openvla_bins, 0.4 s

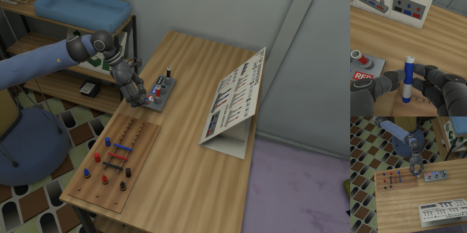R -129 -69 1026, 46 72 53, -12 64 -76, 12, tips 0 -18 176, 15 17 178, -15 16 178. Base. Camera 886, 8 -65 -76

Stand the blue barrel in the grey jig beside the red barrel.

143 89 135 129 165 85 0 128 128 128 128 128 128 128 128 128 128 128 128
